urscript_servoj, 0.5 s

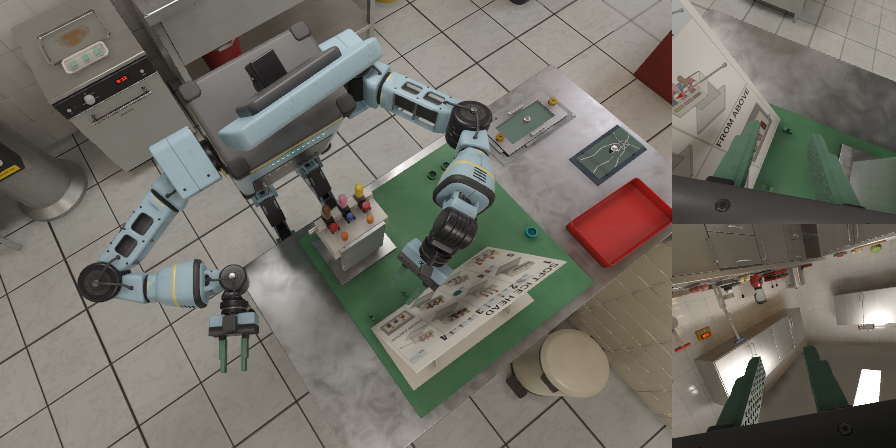R joints 80 74 -80 137 -21 -92 -82, 499 -409 176, 87 -49 -1, 49 87 0, 37. L joints 116 27 -80 81 110 -64 -28, 587 15 221, 11 -65 -75, -98 -18 0, 45. Torso joints 438. Base. Camera 710 -186 1180, -34 16 -93, 56 83 -6
servoj([1.3977, 1.2966, -1.3908, 2.3841, -0.3621, -1.6115, -1.4272]) # right
rq_move(169) # right
servoj([2.0237, 0.4746, -1.3976, 1.4171, 1.9121, -1.1196, -0.4868]) # left
rq_move(152) # left
set_torso([0.438])
set_base([0.000, 0.000, 0.0000])

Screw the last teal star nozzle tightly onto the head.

servoj([1.3938, 1.2949, -1.3939, 2.3806, -0.3654, -1.6106, -1.4242]) # right
servoj([2.0067, 0.6941, -1.4423, 1.5254, 1.8524, -1.1272, -0.3668]) # left
rq_move(133) # left
set_torso([0.440])
